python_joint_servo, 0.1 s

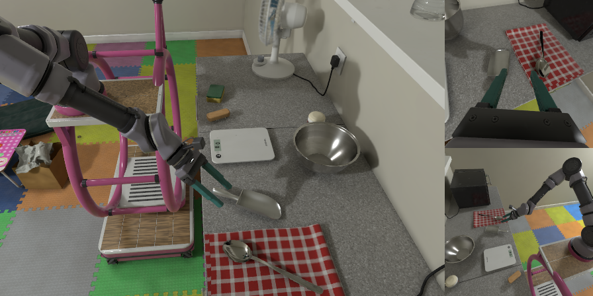R joints 1 57 53 121 28 -33 123, 663 378 114, 35 68 -64, 89 -45 0, 52. Camera 1140 337 762, -71 6 -70, 8 100 0
arm.servo_j([0.013, 0.986, 0.923, 2.119, 0.497, -0.580, 2.141])
arm.gripper.move(0.052)

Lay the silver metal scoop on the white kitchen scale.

arm.servo_j([0.045, 0.974, 0.962, 2.262, 0.509, -0.699, 2.193])
